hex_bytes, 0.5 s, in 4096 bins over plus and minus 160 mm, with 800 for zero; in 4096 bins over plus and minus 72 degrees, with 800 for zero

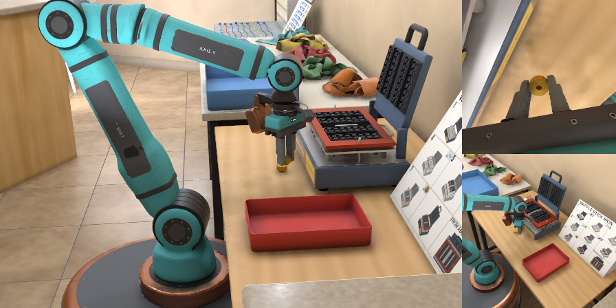R 121 577 1498, 0 100 0, -67 0 -74, 27. Camera 639, -1 35 94, 100 3 0

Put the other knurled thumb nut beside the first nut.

7F67FF96F800800800FFF
